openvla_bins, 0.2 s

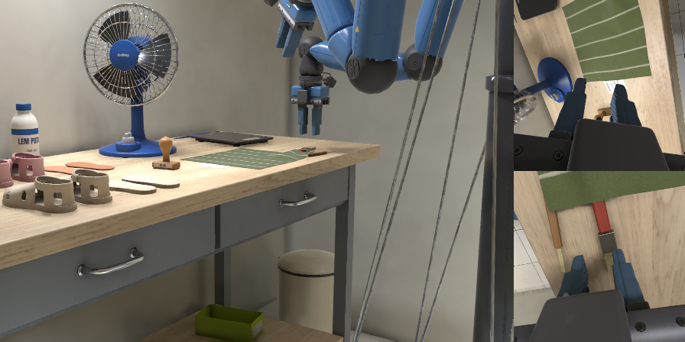R 147 -114 1893, -1 98 17, -83 -10 55, 30. L 67 -292 1600, -25 75 61, 36 65 -67, 30. Base. Camera 1124, 1 -99 -17

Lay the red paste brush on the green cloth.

126 130 127 128 126 128 89 128 128 128 128 128 128 82 128 128 128
